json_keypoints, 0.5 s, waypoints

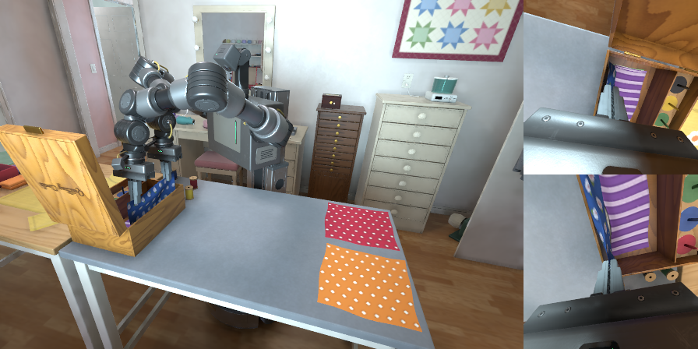R 442 79 166, 3 2 -100, 58 -81 0, 2. L 582 179 166, 14 10 -98, 59 -81 0, 2. Base. Camera 735 957 590, -59 -69 -42, -77 64 3
{"right": {"points": [438.7, 77.0, 286.4, 435.7, 87.9, 166.4, 448.4, 70.0, 166.5]}, "left": {"points": [564.6, 166.8, 284.2, 588.1, 170.3, 166.0, 575.2, 188.0, 166.1]}, "base": [0.0, 0.0, 0.000]}

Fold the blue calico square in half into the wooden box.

{"right": {"points": [440.3, 74.0, 260.7, 437.8, 84.3, 140.8, 449.4, 68.0, 140.8]}, "left": {"points": [566.3, 165.3, 259.0, 589.2, 168.2, 140.8, 577.4, 184.7, 140.7]}}
